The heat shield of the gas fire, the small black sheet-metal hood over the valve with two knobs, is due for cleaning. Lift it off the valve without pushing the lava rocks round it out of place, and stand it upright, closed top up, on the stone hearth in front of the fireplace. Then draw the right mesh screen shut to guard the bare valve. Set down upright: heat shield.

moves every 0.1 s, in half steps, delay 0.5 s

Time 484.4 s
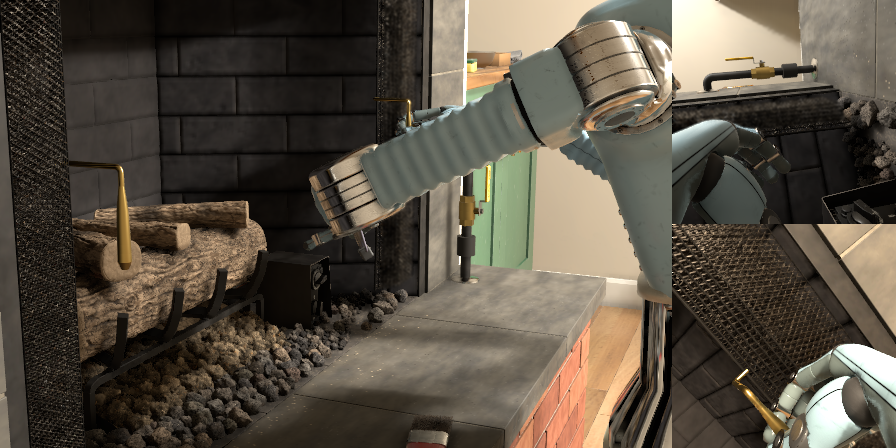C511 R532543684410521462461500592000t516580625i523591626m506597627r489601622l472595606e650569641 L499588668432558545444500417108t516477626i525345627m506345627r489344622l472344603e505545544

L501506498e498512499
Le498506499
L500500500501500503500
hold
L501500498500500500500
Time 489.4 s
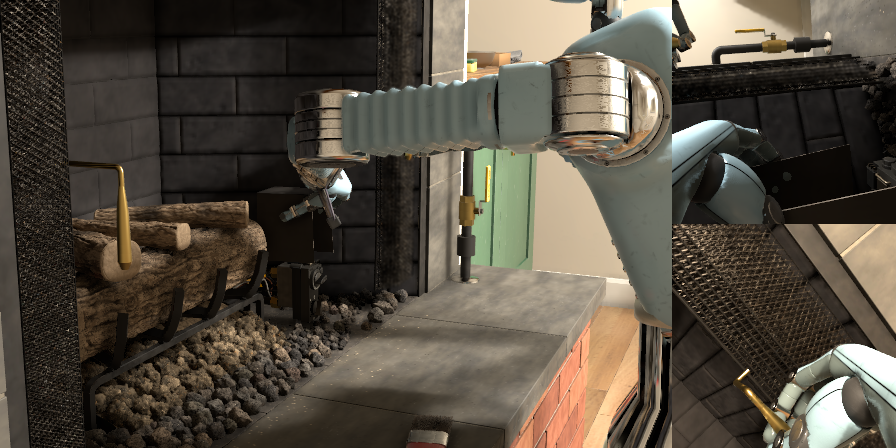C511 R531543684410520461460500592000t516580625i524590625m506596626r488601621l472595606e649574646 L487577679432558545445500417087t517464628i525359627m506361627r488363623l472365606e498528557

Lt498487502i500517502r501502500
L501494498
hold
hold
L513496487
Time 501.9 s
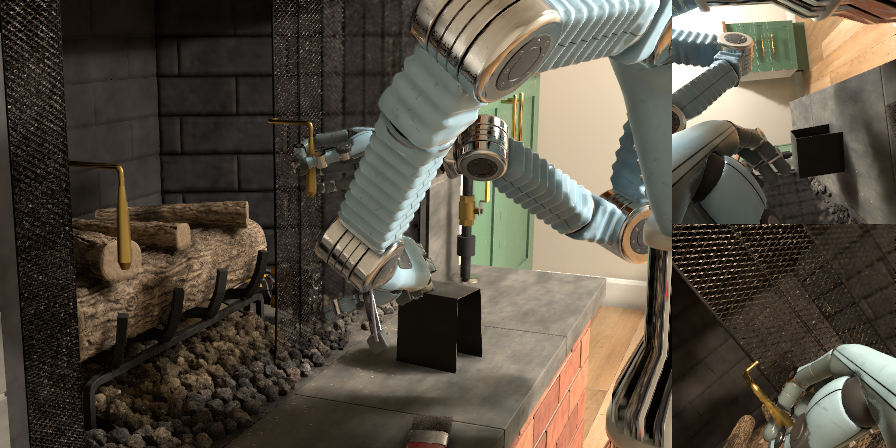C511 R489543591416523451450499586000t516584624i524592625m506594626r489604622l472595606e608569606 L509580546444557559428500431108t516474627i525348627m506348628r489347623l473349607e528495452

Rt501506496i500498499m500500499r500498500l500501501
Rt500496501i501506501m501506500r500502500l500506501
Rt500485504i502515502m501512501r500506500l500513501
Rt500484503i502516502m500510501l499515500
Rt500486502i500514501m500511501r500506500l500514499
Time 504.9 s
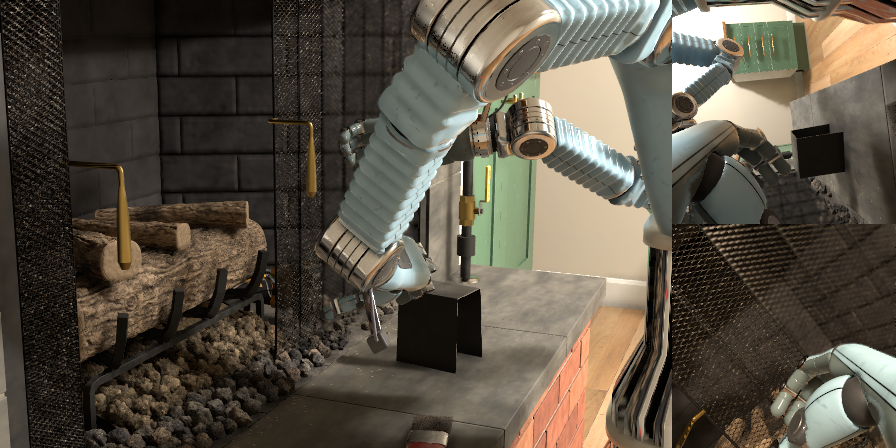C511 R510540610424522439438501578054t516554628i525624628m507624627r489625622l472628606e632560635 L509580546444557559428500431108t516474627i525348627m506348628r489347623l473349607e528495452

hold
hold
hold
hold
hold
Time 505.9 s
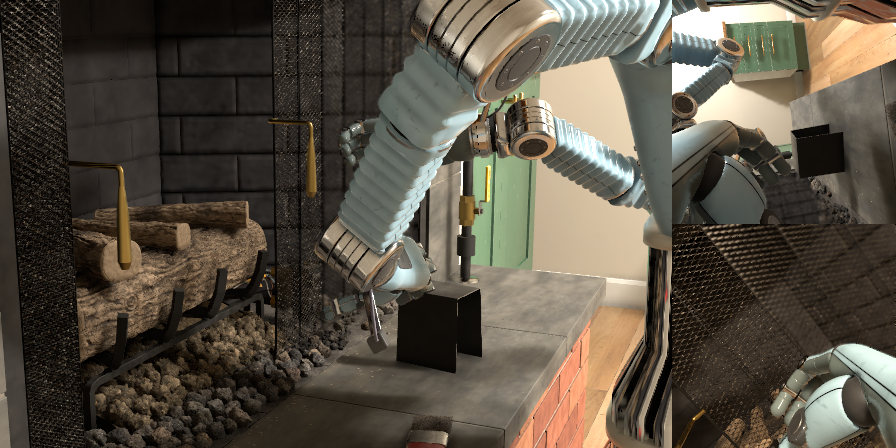C511 R510540610423522439438501579054t516554628i525624628m507624627r489625622l472628606e632560635 L509580546444557559428500431108t516474627i525348627m506348628r489347623l473349607e528495452

hold
hold
hold
hold
hold
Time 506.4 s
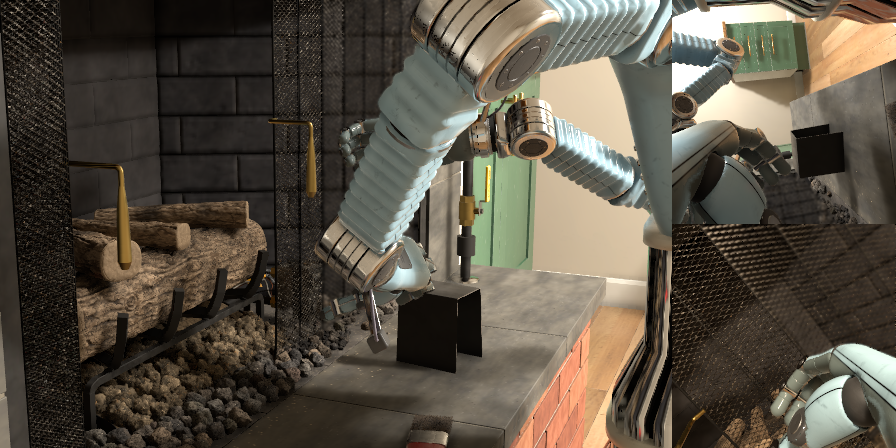C511 R510540610423522439438501579054t516554628i525624628m507624627r489625622l472628606e632560635 L509580546444557559428500431108t516474627i525348627m506348628r489347623l473349607e528495452

done
